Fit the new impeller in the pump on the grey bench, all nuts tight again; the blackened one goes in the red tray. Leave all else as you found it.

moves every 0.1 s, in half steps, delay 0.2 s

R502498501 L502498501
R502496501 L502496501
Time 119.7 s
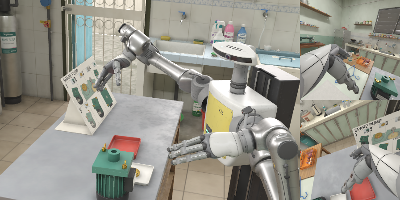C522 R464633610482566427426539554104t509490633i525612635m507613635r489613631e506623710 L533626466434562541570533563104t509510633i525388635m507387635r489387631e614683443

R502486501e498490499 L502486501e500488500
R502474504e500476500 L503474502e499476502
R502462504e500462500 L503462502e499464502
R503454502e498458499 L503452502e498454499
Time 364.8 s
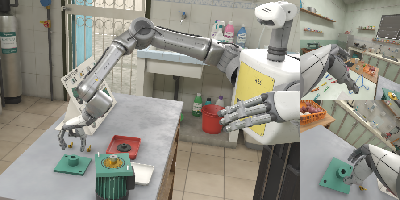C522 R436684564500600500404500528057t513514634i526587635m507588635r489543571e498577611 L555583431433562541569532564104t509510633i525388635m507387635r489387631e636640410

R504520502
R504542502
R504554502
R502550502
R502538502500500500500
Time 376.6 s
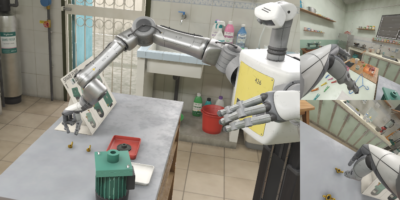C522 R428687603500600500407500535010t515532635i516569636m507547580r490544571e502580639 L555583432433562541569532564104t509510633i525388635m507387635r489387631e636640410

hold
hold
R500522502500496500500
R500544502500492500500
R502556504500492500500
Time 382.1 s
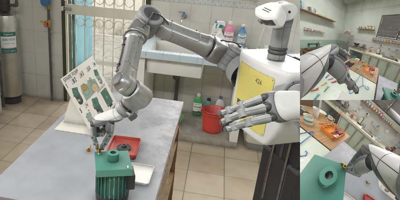C522 R467661528492600499402492517000t517544634i518559635m507549568r489547560e503564595 L555583432433562540569533564104t509510633i525388635m507387635r489387631e636640410

R508502496500568500500t500514495
R508502496500568500500t500514495
R508502496500566500500t500514495
R506500494502562498500t500514495
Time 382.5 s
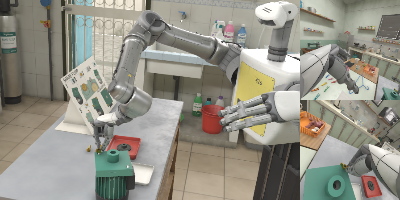C522 R469661528492600502421492561000t517544634i518559635m507549568r489547560e505569583 L555583431433562540569532564104t509510633i525388635m507387635r489387631e636639410

R504496496502540498500t500514495
R504492500500516500500t500514495
R502492502t500514495
Rt500514495
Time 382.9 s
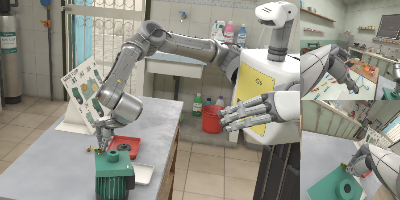C522 R469661526494600506447492584000t517544634i517559635m507549568r489547560e505574576 L555583431433562541569532564104t509510633i525388635m507387635r489387631e636639410

Rt500514495
Rt500514495
R502494502t500511496i502489496
R502496502500498500500t500504499i501496499
R502498502500496500500t500499500i500501500
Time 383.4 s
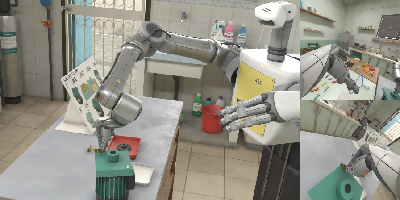C522 R469660526494600506447492585000t517544634i517559635m507549568r489547560e505573576 L555583431433562541569532564104t509510633i525388635m507387635r489387631e636639410

hold
R502494502t500499500
R502480502t500499500i500500499
R502466508498498500500t500497500i500502500
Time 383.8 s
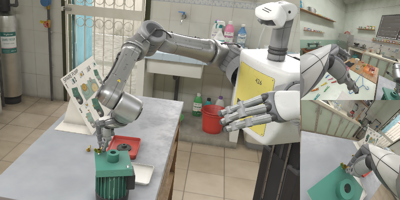C522 R470660526494600506446492584000t517542635i517561636m507549568r489547560e505573576 L555583431433562541569532564104t509510633i525388635m507387635r489387631e636639410

R496462532496494506500t499493500i499507500m500499503r500499503
R488468562492490512500t499491500i499510500m500498505r500497506
R480496586486484522500t499493500i499506500m500499508r500497507
R478522598484478528500m499500505r500498507
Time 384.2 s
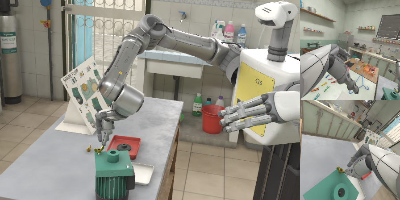C522 R468654532489599502443492582006t516536635i517567635m507547571r489545563e505566585 L555583431433562541569532564104t509510633i525388635m507387635r489387631e636640410

R480542602488474530500m499501504
R480546598492472526500m500500502r500500503
R480550594500470518500m500500502e494506568
R478550592506470508500m500500502e496510560
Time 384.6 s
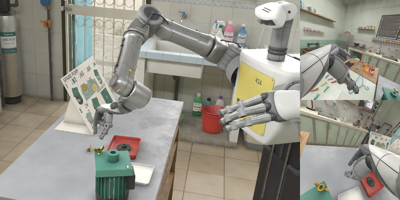C522 R462661552470595489431486571010t515532635i516570636m507547577r489543570e503562605 L555583432433562541569533564104t509510633i525388635m507387635r489387631e636640410

R476550592510472504500m500500502
R474550594512472502500m500500502
R472550594514472490500
R472548592518474478500e506516578
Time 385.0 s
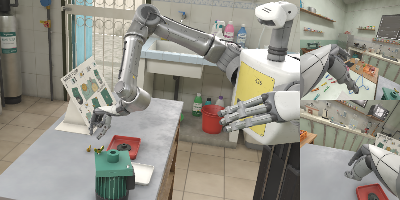C522 R456672571469594488418480553010t515532635i516570636m507547579r489543571e502565619 L555583431433562541569532564104t509510633i525388635m507387635r489387631e636640410

R470546590520474468500e508526582
R470544586518476466500e508536580
R474538576512482472500e508534566
R480530558506488480500e506530546
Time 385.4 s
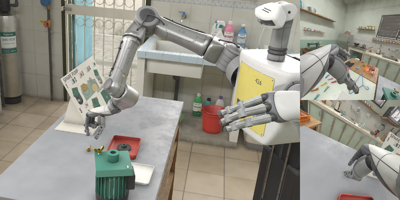C522 R451682589490600497406492534010t515532635i516570636m507547580r489543571e503570635 L555583431433562541569532564104t509510633i525388635m507387635r489387631e636640410

R490514532502494490500e504520528
R496502512
R500498502500500500500
R502498500
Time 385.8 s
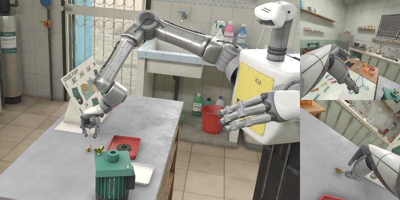C522 R448687597500600500404500528010t515532635i516570636m507547580r489543571e504573642 L555583432433562541569532564104t509510633i525388635m507387635r489387631e636640410

hold
R502502502
R502522502500498500500
R502544502500494500500
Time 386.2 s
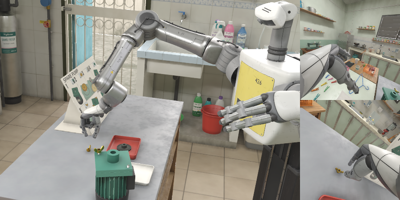C522 R448687597500600500404500529010t515532635i516570636m507547580r489543571e504574642 L555583431433562541569532564104t509510633i525388635m507387635r489387631e636640410

R500552502500494500500
R500548504500496500500
R502540502
R504528502
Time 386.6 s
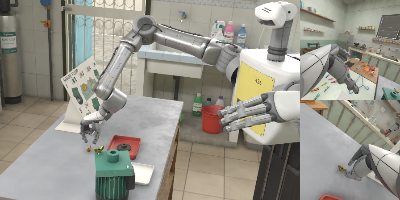C522 R448697597501600501403500525010t515532635i516570636m507547580r489543571e502580640 L555583431433562541569532564104t509510633i525388635m507387635r489387631e636640410

R502514502
hold
hold
hold
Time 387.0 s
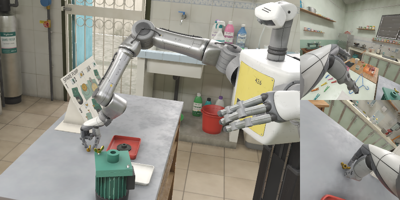C522 R448701597500600500403500525010t515532635i516570636m507547580r489543571e501584639 L555583431433562541569532564104t509510633i525388635m507387635r489387631e636640410

Rt501504500i500496500
R500498502t501506500i500495500
Rt501506500i501494500
Rt501505500i501494500
R502498502t501505500i501494500
Rt501505500i500494500
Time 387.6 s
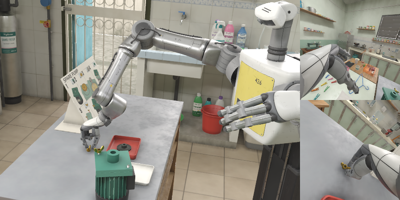C522 R448701597500600501403500525001t516538635i517564636m507547580r489543571e501584639 L555583431433562541569532564104t509510633i525388635m507387635r489387631e636640410

Rt501505500i501494500
Rt500501499i500497499
Rt500507497i501493497m500500499r500500499
Rt501512495i502488495m500500496r500500497
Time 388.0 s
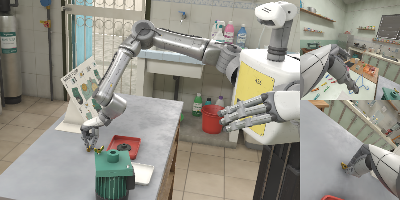C522 R448701597500600501403500525000t517542635i518559637m507547580r489543571e501583639 L555583431433562541569532564104t509510633i525388635m507387635r489387631e636640410

Rt501515494i502486494
Rt501514495m500500497r500500497
R502488502t501513495m500500497r500500497
R502470502t501513496m500500497r500500497
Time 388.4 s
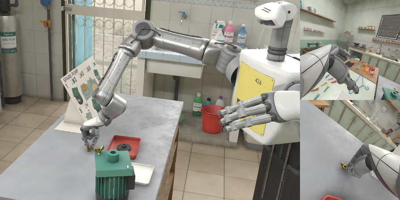C522 R448701597500600501403500525000t517543634i518558635m507547576r489543568e501584639 L555583431433562541569532564104t509510633i525388635m507387635r489387631e636640410

R510452488498498504500t501513496m500500497r500501497
R522440464494496510500t501514496m500500497r500501497e506462494
R536436440492494518500t501514495m500500497r500501497e504464488
R544438424490492526500t501514495m500500497r500501497
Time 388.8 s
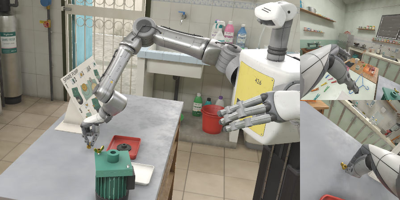C522 R449694595498600499403498524000t517543634i518558635m507547572r489544564e503577641 L555583432433562541569532564104t509510633i525388635m507387635r489387631e636640410

R548442418490492530500t501513495m500501497r500501498
R550444416490490530500t501513495r500501499
R550444414492488526500t501513495r500501499
R548444414494488518500t501513495
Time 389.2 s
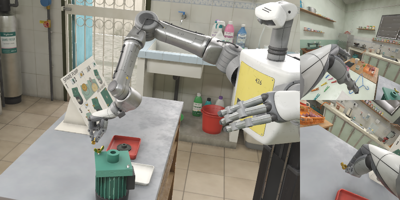C522 R458681579480598492404482519000t517543634i518558635m507548569r489545561e503573637 L555583431433562541569532564104t509510633i525388635m507387635r489387631e636640410

R546444414498488512500t501513495e494472436
R546444414502488506500t501513495e496468432
R546442414504488502500t501513495e502466428
R546444414504488502500t501513495
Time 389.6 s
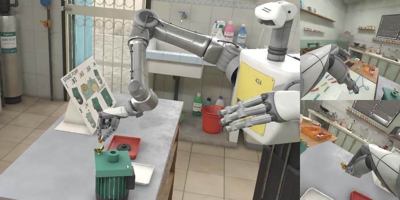C522 R467669561469594487405471511000t517543634i518558635m507548568r489546560e502568625 L555583431433562540569532564104t509510633i525388635m507387635r489387631e636640410

R546448412506488496500t501513496
R546452410508488488500t501513496
R544462404510488480500t501513495
R544472402514490474500t501513495
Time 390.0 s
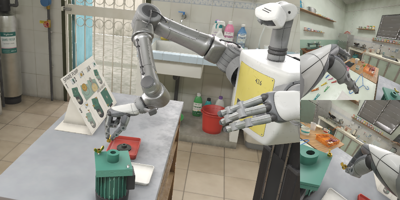C522 R477658542471595488404471502000t517543634i518558635m507548568r489546560e503560610 L555583431433562540569532564104t509510633i525388635m507387635r489387631e636640410

R544482404514490470500t501513495
R544490408510490472500t500513495
R538496420508492478500t500513495
R528498440506496484500t500513495
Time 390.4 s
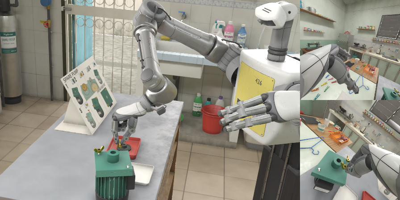C522 R487653521490599497401490493000t517543634i518558635m507548568r489546560e505558595 L555583431433562540569532564104t509510633i525388635m507387635r489387631e636639410

R518498462502496490500t500513496
R510500486t500513496
Rt500513495
Rt500513495
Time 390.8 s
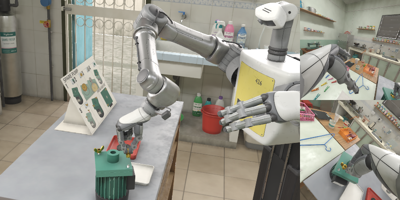C522 R493653509500600501401500489000t517543634i518558635m507548568r489546560e506561588 L555583431433562541569532564104t509510633i525388635m507387635r489387631e636639410

Rt500513495
R502506502498500504500t500513495
R502518502494500512500t500513495
R502526502494500514500t500513495
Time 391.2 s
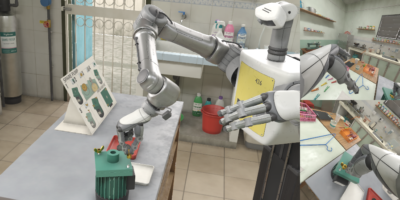C522 R493653510500600500401500489000t517543634i518558635m507548568r489546560e506561588 L555583431433562541569532564104t509510633i525388635m507387635r489387631e636639410

R502526504t500513496
R502522504498500504500t500513496
R502516504t500513495
R504510502500516502500t500513495
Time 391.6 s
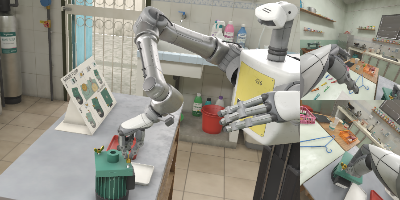C522 R492659509493600497401493489000t517543634i518558635m507548568r489546560e506563585 L555583431433562541569532564104t509510633i525388635m507387635r489387631e636639410

R506504502500542500500t500513495e512510450
R508500500500560500500t500513495
R510500500500566500500t500513495
R510500500500566500500t500513495
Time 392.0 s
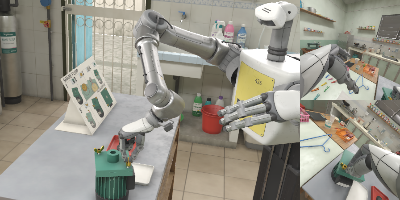C522 R493661509492600498401492509000t517543634i518558635m507548568r489546560e507565578 L555583431433562540569532564104t509510633i525388635m507387635r489387631e636639410

R510500498502566500500t500513496i503486495
R510500496502566500500t500513496
R508500496500566500500t500513495
R506496496500552500500t500512495i501485494
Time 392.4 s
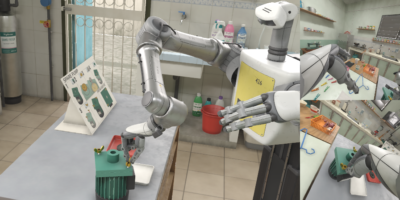C522 R495661509492600502416492554000t517543634i518558636m507548568r489546560e510571567 L555583431433562540569532564104t509510633i525388635m507387635r489387631e636639410

R504492498500526500500t500512496
R502490502t500512496
Rt500513495
R502492502t500514495
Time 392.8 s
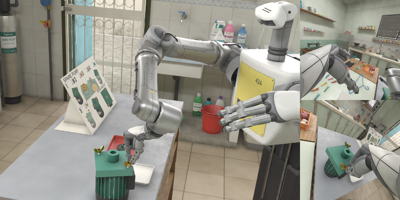C522 R495660508493600505436492576000t517543634i518558636m507548568r489546560e512575563 L554583431433562541569532564104t509510633i525388635m507387635r489387631e636639410

Rt500514495
Rt500514495
R502494502t500507498i501493498
R502496502500498500500t500499500i500499500
R502496502500496500500i500501500
hold
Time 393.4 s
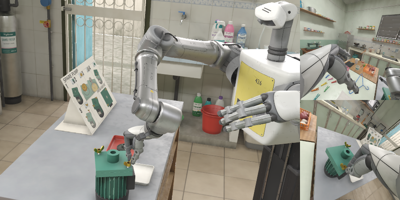C522 R495660508493600505435492576000t517542634i517559636m507548568r489546560e512575563 L555583431433562541569532564104t509510633i525388635m507387635r489387631e636639410

R502488502t500499500i500500499
R502474502i500501500
R504468502498488502500t499495500i499505500m500500501r500500501
R504472502494466504500t499492500i499509500m500501504r500498505
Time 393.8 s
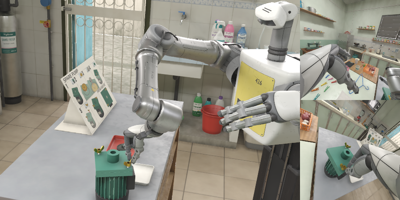C522 R495657508493600505434492575000t517541634i517560636m507548568r489546560e512573563 L555583431433562541569532564104t509510633i525388635m507387635r489387631e636639410

R504478500494446506500t498490500i499510500m500500505r500499506
R504484500494438508500t498491500i499509500m500497506r500499506
R504488500494436510500m500498506r500499506
R504490500494436510500m500500505
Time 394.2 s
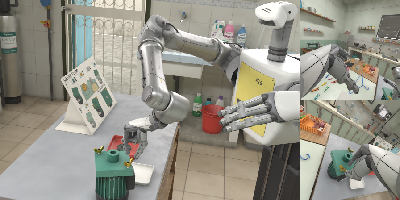C522 R496653507488599498413491549013t515530634i516571636m507548574r489545566e511565570 L555583431433562541569532564104t509510633i525388635m507387635r489387631e636639410

R504490500494436512500m500500502r500499503
R506490500494438514500m500500502
R506492498496438516500m499500502
R504492498498438518500
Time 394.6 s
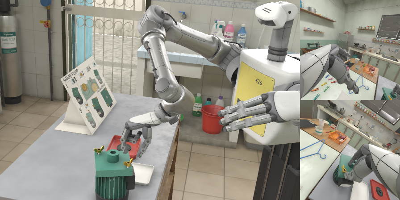C522 R496651506483598487401484505016t515528634i516574636m507547578r489543571e510558580 L555583431433562541569532564104t509510633i525388635m507387635r489387631e636640410

R504490498498438520500
R504488496498438520500
R504492498500452516500
hold
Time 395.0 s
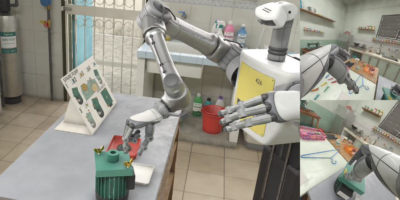C522 R497649504478595478413471462017t515528634i516574636m506547580r489543571e508554589 L555583431433562541569532564104t509510633i525388635m507387635r489387631e636640410

R500498502498496502500
hold
hold
Rt500503500i500503500m500500502
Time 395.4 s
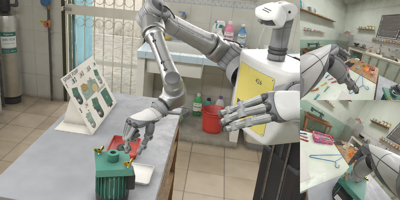C522 R497649504477594475418467453017t515528634i516574636m506547580r489543571e508554592 L555583431433562541569532564104t509510633i525388635m507387635r489387631e636640410

Rt503517499i499523499m500500515r500499507
Rt508545490i504553490m498532549r499509536
Rt513565473i508566476m496588546r495553557
Rt512556469i509551472m499608512r493601532
Rt507531478i509524481m501577482r494595496
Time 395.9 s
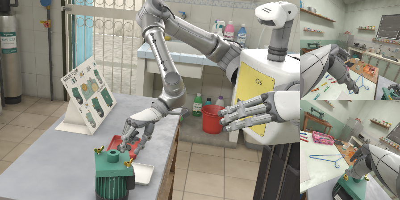C522 R497649504477594475418467453014t520559630i518615631m505563621r488546599e508554592 L555583431433562541569532564104t509510633i525388635m507387635r489387631e636639410

Rt502509493i506510490
Ri502500500m501506495
Rt498492502i493476520m499476515r500493505
Rt497477497i489440532m499425517r502452520
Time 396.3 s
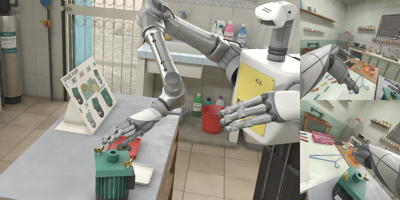C522 R497649504477594475418467453040t529601605i528654606m505660616r482650611e508554592 L555583431433562541569532564104t509510633i525388635m507387635r489387631e636639410

Rt494458487i493413523m501397479r505407499
Rt495457483i498429506m503422449r507411457
Ri500462498m502469453r506450447
Rm501495480
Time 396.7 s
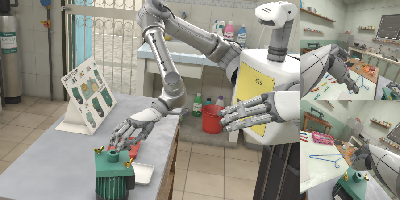C522 R497649504477594475418467454000t525568600i518580639m505561615r485571621e508554592 L555583431433562541569532564104t509510633i525388635m507387635r489387631e636640410

Rt499494497i500495499m500499494
Ri501495499r500500494
R502512502
R500536502
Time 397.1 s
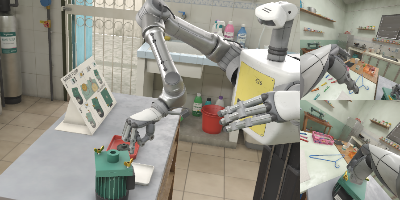C522 R497649504477594475418467454000t523549587i518555635m506547581r489543576e508554592 L555583431433562541569532564104t509510633i525388635m507387635r489387631e636639410

R500550500
R500550502
R496534500
R490514496e498512488
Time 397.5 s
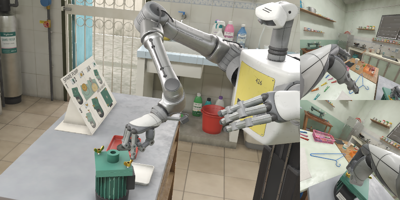C522 R496657503477594475418468453000t522548587i519552635m506547580r489543572e505562589 L555583431433562540569532564104t509510633i525388635m507387635r489387631e636639410

R484502494
R480498496
R474498508
R468498526500498500500
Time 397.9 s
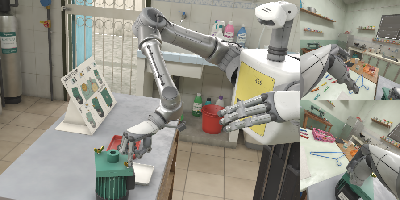C522 R494660502477594475418467453000t522548587i519552635m506547580r489543572e505563588 L555583431433562541569532564104t509510633i525388635m507387635r489387631e636640410

R476498540
R496498550
R520498544
R540498528
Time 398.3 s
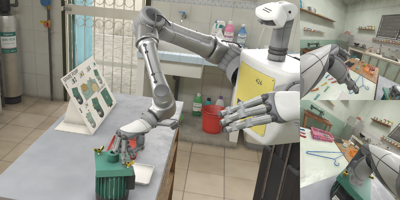C522 R488660507477594475418468453000t522548587i519552635m506547580r489543572e504563595 L555583431433562541569532564104t509510633i525388635m507387635r489387631e636639410

R550500502i500497499
R546500478
R528500462e508504452
R502498454i500496499e510502454
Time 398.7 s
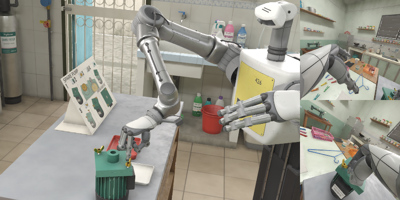C522 R496660511477594475418467453000t522548587i518555636m506547580r489543572e504563593 L555583432433562541569532564104t509510633i525388635m507387635r489387631e636640410

R478498460i500498499
R460498478
R456498504i500501500
R460498530i500501500
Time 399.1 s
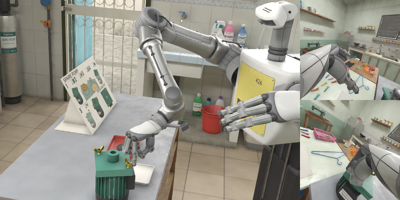C522 R495661502477594476418468453000t522547587i519547633m506547580r489543572e505563588 L555583431433562541569532564104t509510633i525388635m507387635r489387631e636639410

R476498546i499502501
R500498552i499503501
R526500544i499503501
R544498526i499504501
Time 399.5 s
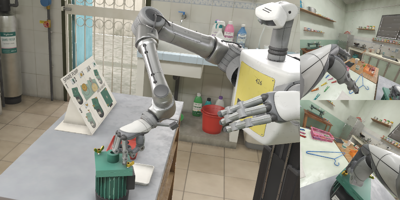C522 R488661507477594475418468453000t522547587i519549634m506547580r489543572e503563596 L555583431433562541569532564104t509510633i525388635m507387635r489387631e636639410

R550498498i499504501
R544500472
R522500458i499503501
R498498454
